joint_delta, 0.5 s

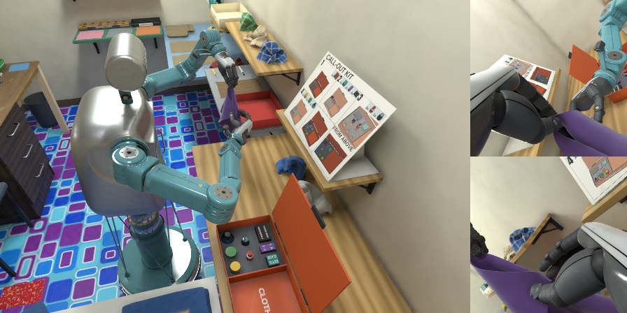R joints 86 38 -96 114 126 20 43, 475 64 327, -16 98 10, 99 16 0, 20, tips 15 30 125, 21 64 125, 4 64 126. L joints 81 42 -31 107 99 -81 -6, 468 130 424, 15 -34 -93, -35 86 -37, 0, tips 16 -44 122, 17 -56 125, 4 -51 124. Torso joints 298. Base. Camera 234 -949 1012, 17 73 -66, 97 -23 0

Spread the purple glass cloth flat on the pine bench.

R500500500500500500500480t500511500i500490500m500488500 Lt502478489i503518492m500505497 B500500500
